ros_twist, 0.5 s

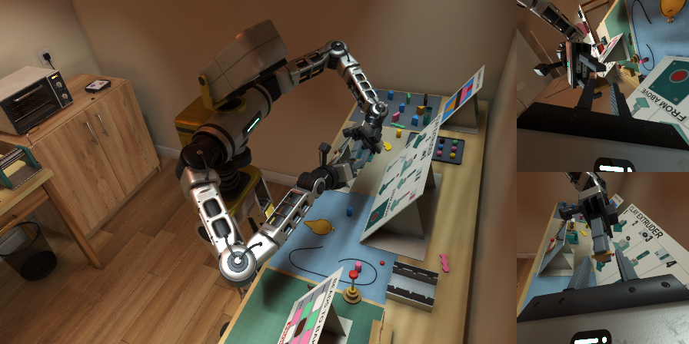R 401 65 238, 29 91 -29, 87 -12 48, 44. L 409 90 233, -3 -98 -22, 57 16 -80, 28. Base. Camera 629 -822 982, -41 65 -64, 89 45 -12

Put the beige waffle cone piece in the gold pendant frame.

right_twist: {linear: {x: -0.016, y: -0.056, z: 0.009}, angular: {x: -0.05, y: 0.00, z: 0.04}}
right_gripper: {position: 0.044}
left_twist: {linear: {x: 0.000, y: 0.000, z: 0.000}, angular: {x: 0.00, y: 0.00, z: 0.00}}
left_gripper: {position: 0.023}
cmd_vel: {linear: {x: 0.000, y: 0.000}, angular: {z: 0.000}}
